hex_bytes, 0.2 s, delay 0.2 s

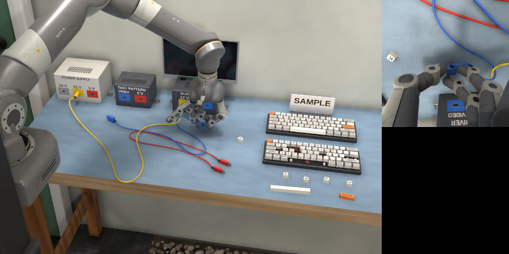R 50 957 1356, 1 100 4, -95 0 31, 15, tips 0 -9 174, 30 121 160, 0 30 179, -30 6 176. Camera 1822, 0 58 81, 100 0 0

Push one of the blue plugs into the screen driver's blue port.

7E680B7DB7BC683777FF480080080080080080080080080080083A7E9
